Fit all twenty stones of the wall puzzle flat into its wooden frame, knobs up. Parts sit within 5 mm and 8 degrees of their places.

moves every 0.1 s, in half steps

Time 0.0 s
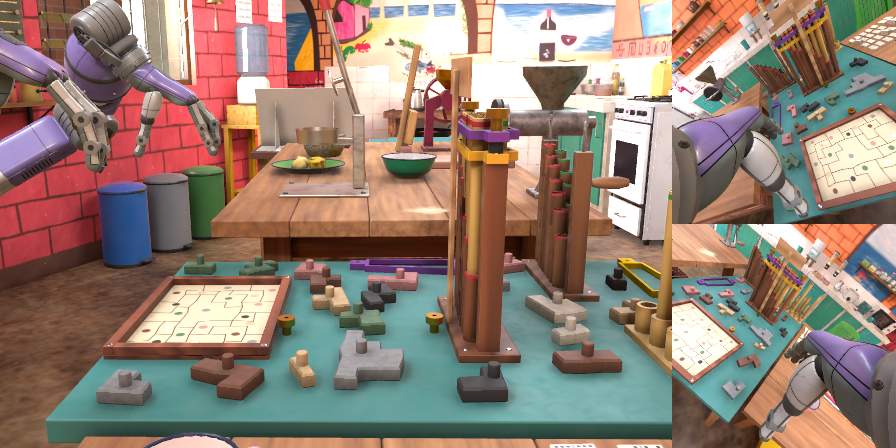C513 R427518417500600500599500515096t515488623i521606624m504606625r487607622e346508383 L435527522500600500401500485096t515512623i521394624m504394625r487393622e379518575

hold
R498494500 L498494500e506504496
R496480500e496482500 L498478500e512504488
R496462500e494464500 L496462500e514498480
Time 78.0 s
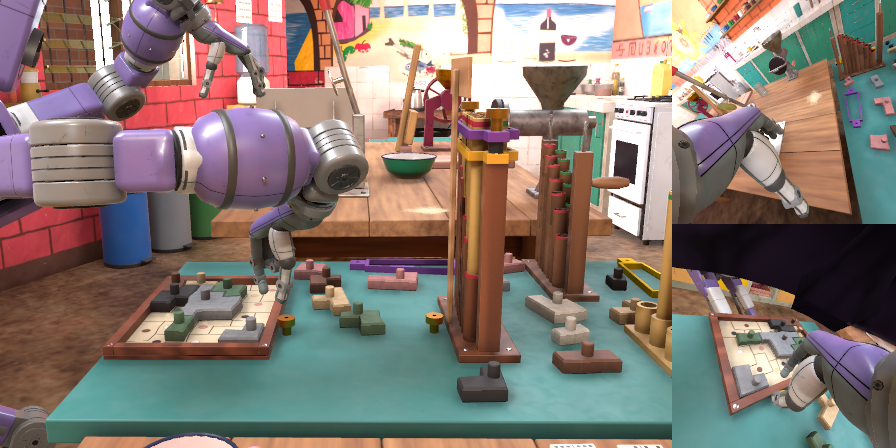C513 R479570470494600500441497580014t515526625i515567626m507544574r490540566e433520427 L449506586500600500412500453096t515512623i521394624m504394625r487393622e383507611

R526500512500570498500
R526500512500572498500
R526500510500570498500
R528500512500572498500
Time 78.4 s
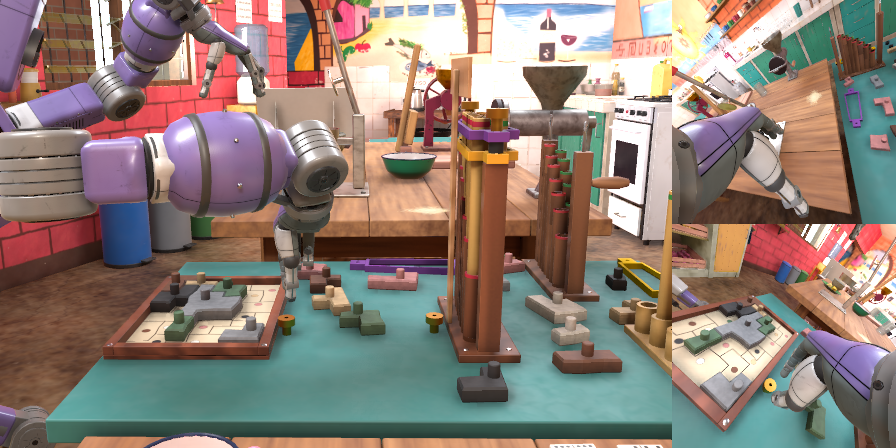C513 R485570473496600502489498599014t515526625i515567626m507544574r490540566e427522421 L449506586500600500412500453096t515512623i521394624m504394625r487393622e383507611

R526500512500570498500
R526500512500570498500
R526500512500572498500e474522478
R526500512500572498500
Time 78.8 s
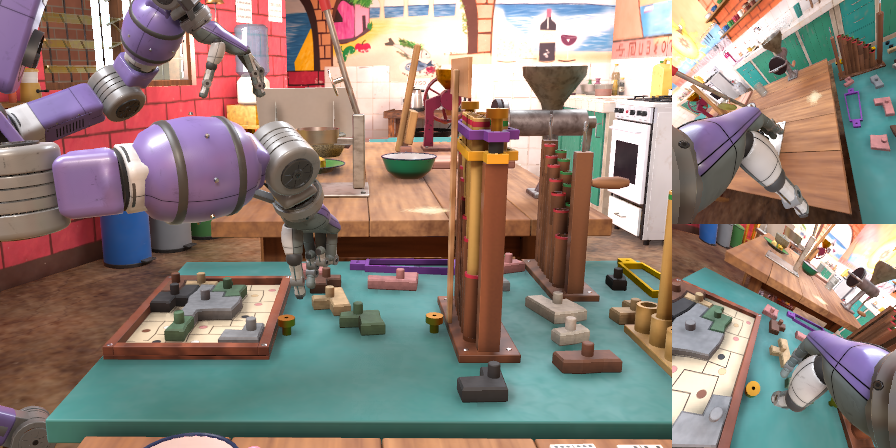C513 R490570475498600503533498594014t515526625i515567626m507544574r490540566e421525415 L449506586500600500412500453096t515512623i521394624m504394625r487393622e383507611

R526500512500572498500
R526498514498570500500
R526500514498572500500
R526500514500572500500
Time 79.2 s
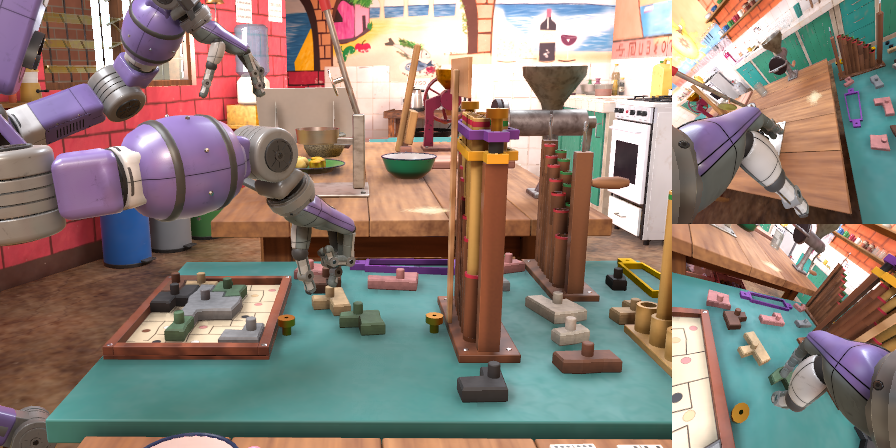C513 R496570478500600502580499560014t515526625i515567626m507544574r490540566e420526414 L449506586500600500412500453096t515512623i521394624m504394625r487393622e383507610

R526500514500570500500
R528500512498570500500
R528500512498572500500
R528500512498574500500e544472544
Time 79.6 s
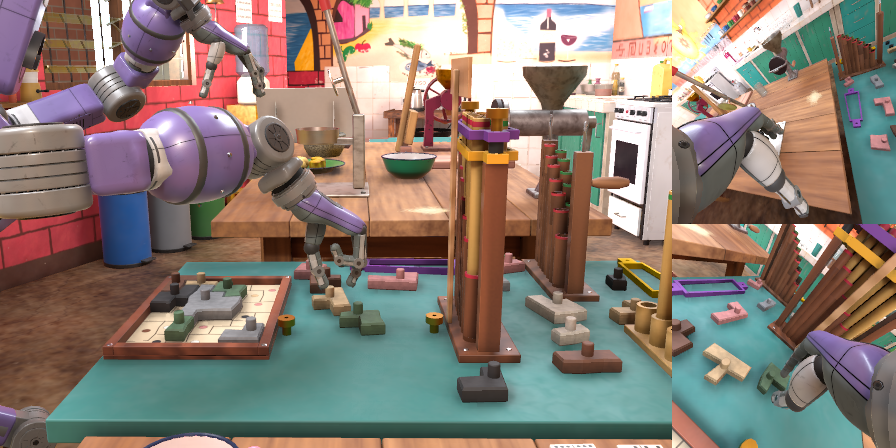C513 R502570481500600501599500512014t515526625i515567626m507544574r490540566e426521420 L449506586500600500412500453096t515512623i521394624m504394625r487393622e383507610

R528500514498572500500e548476552
R526502514500568500500e548474558
R524502512500564500500
R520508508498552500500
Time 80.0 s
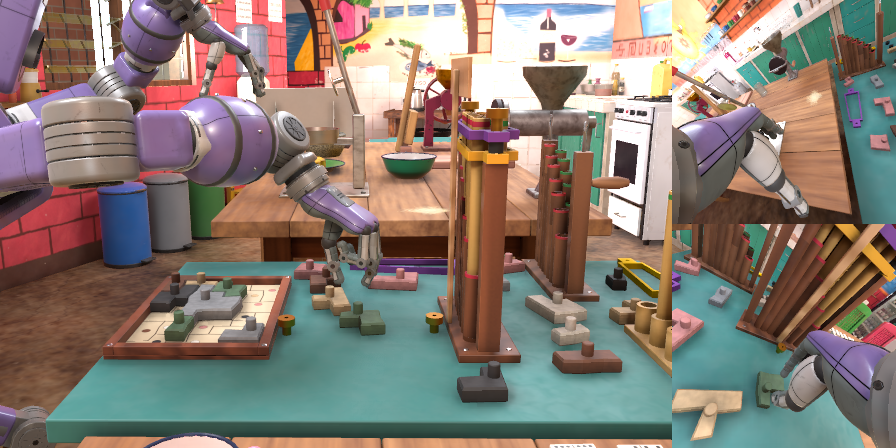C513 R507570484500600500594500465014t515526625i515567626m507544574r490540566e435515432 L449506586500600500412500453096t515512623i521394624m504394625r487393622e383507611

R514520508498538500500
R508520504500524500500
hold
hold
